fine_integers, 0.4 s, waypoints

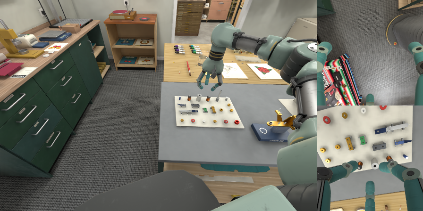R 556 -433 148, 0 0 -100, 89 46 0, 43, tips 0 -34 147, 24 14 147, -24 14 147. L 336 443 397, 0 0 -100, 0 -100 0, 142, tips 0 82 147, 71 -41 147, -71 -41 147. Base. Head -18 45. Camera 102 -25 565, 67 -22 -71, -31 -95 0
55609,-43260,14844,-16285,-26853,44,4263,0,-3355,14683,2353,1363,14695,-2353,1364,14695,33587,44345,39701,31406,15,-26,14210,0,8201,14657,7110,-4103,14653,-7108,-4107,14653,0,0,0,-3155,7861

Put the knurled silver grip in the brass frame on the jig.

59685,-44049,8238,-16312,-26867,20,3455,0,-2516,14647,2174,1288,14697,-2174,1289,14697,33606,44336,39705,31407,17,-10,14210,0,8201,14657,7110,-4103,14653,-7108,-4107,14652,5,7,1,-3137,7856
